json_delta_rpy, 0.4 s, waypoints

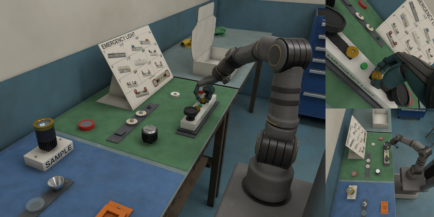R 369 -268 840, -1 0 -100, 100 3 -1, 18, tips 12 23 104, 20 54 104, 6 55 104. Base. Camera 59 757 1357, 38 -80 -47, -90 -44 1

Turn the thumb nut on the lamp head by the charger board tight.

{"arm": {"position": {"x": -1.0, "y": 0.5, "z": 1.0}, "rotation": {"roll": 0.2, "pitch": -0.6, "yaw": -51.7}, "grip": 0.04, "thumb": {"thumb_x": 2.4, "thumb_y": 8.0, "thumb_z": -1.8}, "index": {"index_x": 0.0, "index_y": -2.2, "index_z": -0.5}, "middle": {"middle_x": -0.6, "middle_y": -1.9, "middle_z": -0.5}}, "base": {"forward": -0.1, "left": 0.0, "turn_left": 0.0}}
